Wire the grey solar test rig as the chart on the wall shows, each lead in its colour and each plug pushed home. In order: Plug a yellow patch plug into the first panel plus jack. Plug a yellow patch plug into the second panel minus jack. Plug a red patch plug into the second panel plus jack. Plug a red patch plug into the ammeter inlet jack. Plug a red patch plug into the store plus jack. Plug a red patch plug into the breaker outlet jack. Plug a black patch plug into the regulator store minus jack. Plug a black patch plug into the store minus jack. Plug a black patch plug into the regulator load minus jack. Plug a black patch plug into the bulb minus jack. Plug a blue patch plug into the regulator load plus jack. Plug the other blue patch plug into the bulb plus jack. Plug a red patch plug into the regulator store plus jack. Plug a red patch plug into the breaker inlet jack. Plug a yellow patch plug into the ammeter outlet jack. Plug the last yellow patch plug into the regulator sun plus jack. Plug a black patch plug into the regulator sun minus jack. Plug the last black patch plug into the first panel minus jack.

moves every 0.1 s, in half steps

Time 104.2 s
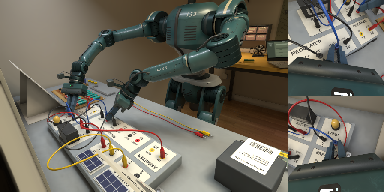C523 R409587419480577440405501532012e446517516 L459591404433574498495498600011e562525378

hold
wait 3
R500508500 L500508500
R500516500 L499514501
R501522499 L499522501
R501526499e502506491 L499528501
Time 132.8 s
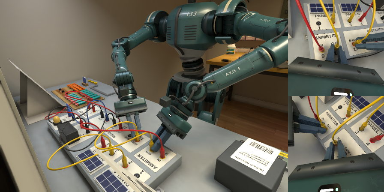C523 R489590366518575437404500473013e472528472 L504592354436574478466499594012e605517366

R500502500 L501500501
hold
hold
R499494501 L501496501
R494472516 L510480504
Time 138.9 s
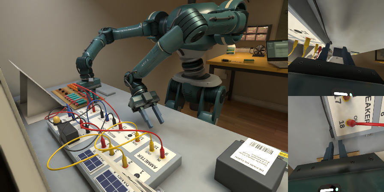C523 R427594452503600495425499434016e445513521 L510590383539564435585500552040e540506393

R499496501500500500504
R499496507
R501496511503498500500 L500502500
R505498510
hold
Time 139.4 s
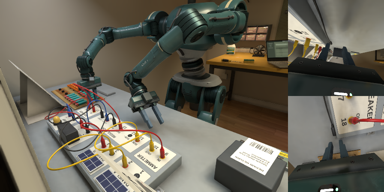C523 R428593453503600496425500433020e445513523 L510590382539565435585500552040e540506393

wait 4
R500500500
hold
R499500501
hold
hold
hold
R501508501500500500496
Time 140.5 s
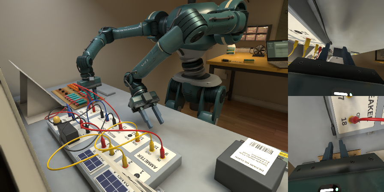C523 R428593454503600496425500433020e445513523 L510590382539565435586500552040e540506393

R501516501
R501520499
R501520496
R504520496
R503520497
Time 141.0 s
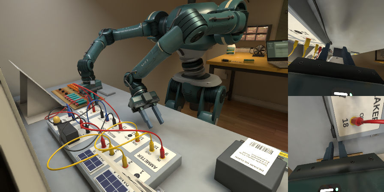C523 R428598453503600496425500433016e445515522 L510590382539565435586500552040e540506393

R501518499500502500500
R501516499
R500510500
hold
hold
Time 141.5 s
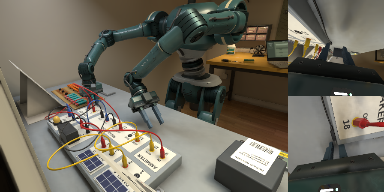C523 R428601453503600496425500434016e446517521 L510590382539565435586500552040e540506393

R500500500500500500484
hold
hold
hold
hold
hold
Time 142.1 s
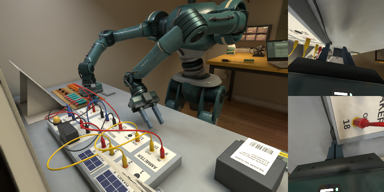C523 R428601453503600496425500434002e446517521 L510590382539565435586500552040e540506393

R515494513e498488514
R531490528e498484533
R544488537500502500500e498486544
R557488538501504499500e500486545
R564488539500508500500e501486544
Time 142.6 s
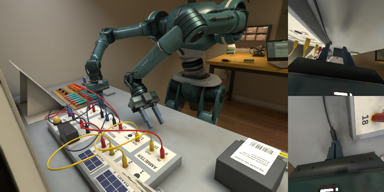C523 R438599460503600496424500435002e445513529 L510591383539564435586500552040e540506394

R567490539500512500500
R569492543499516499500
R566494546500518500500
R559496551501520499500
R553498558501520499500
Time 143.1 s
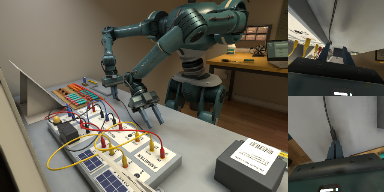C523 R456597472502600496415500447002e447512542 L510590382539565435585500552040e540506394

R542502564500520500500
R529504572500520500500
R514508574499516499500
R501510574499508499500
R494512564501504499500
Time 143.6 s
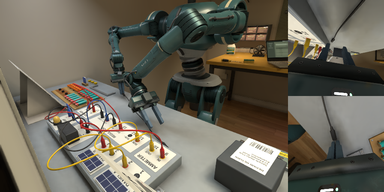C523 R462598492502600495408500461002e453512562 L510590382539565435585500552040e540506394

R489512552
R488512537
R490512526
R495508514
R499502504500500500520
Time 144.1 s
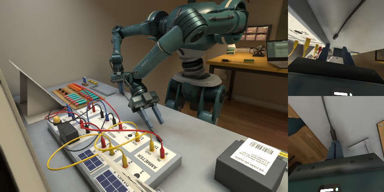C523 R459601501502600496408500462002e458511570 L510590383539565435585500552040e540506394

hold
hold
hold
hold
hold
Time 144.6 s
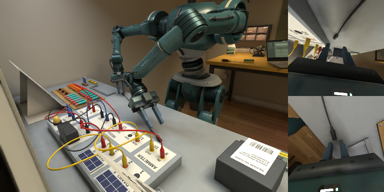C523 R459601501502600496408500462022e458511570 L510590382539565435586500552040e540506394

R497496500501500501518
R496476504506498503500
R496458507510496507500
R497460506519494512500e485488478
R499474501528494514500e469492454
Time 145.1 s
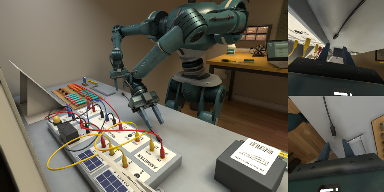C523 R459595502497600504409499459040e457510569 L510590383539564435586500552040e540506394

R499482499531494517500e464500438
R503488497531494517500e464502433
R504488496531492517500e466504421
R503490494531492517500e469500415
R504492493531492517500e474504409
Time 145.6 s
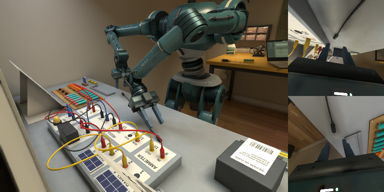C523 R459591501481593531412498453040e448510549 L510590383539564435586500552040e540506394

R505492491531492517500
R509494490531492517500
R509496487531494517500
R511496485529494518500
R513498482528492517500e505512402
